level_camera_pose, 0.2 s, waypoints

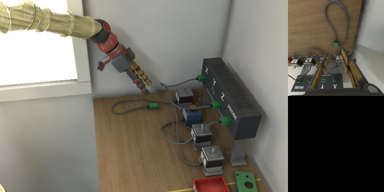R 9 704 980, 56 82 2, -6 2 100, 44. Camera 812, 1 61 79, 100 -1 0
R502676495556582502494502600044

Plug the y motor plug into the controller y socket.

R505686495557582503494501600044
